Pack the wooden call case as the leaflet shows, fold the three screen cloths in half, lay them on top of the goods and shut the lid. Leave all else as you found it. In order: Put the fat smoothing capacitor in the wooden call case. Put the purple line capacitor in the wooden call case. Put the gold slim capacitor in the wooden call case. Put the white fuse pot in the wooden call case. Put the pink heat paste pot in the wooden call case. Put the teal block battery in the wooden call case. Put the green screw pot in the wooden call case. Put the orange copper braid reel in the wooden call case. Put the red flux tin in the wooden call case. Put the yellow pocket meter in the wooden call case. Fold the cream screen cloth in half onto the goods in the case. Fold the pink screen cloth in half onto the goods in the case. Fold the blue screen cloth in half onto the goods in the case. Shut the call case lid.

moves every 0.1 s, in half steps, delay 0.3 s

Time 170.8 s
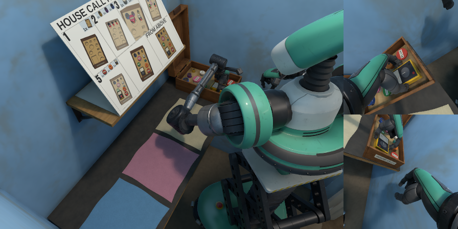C549 R613698462512599508444500583011t515528625i515566626m506543574r490540566l479539560e673700394 L560710477492599487450485414057t515488624i524417625m507417625r490458556l478459551e504679397

L502508501
L502506501
L500504500
hold
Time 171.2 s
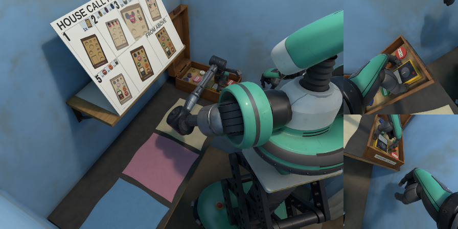C549 R613698462512599508444500583011t515528625i515566626m506543574r490540566l479539560e673700394 L560712477492599487450485414057t515488624i524417625m507417625r490458556l478459551e504679396

hold
hold
Lt500488499i500506500m499505499
Lt501500500i500501500m500501500
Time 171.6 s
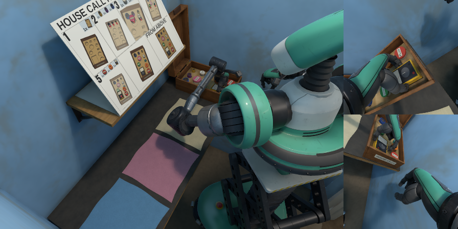C549 R613698462512599508444500583011t515528625i515566626m506543574r490540566l479539560e673700394 L560713478492599487450485414057t515488624i524417625m507417625r490458556l478459551e504680396

Lt500501500i500499500m500499500
L502498501t500501500i500498500m500498500
Lt500501500i500498500m500498500
Lt500502500i500497500m500497500
Lt500504500r500501502l500501501
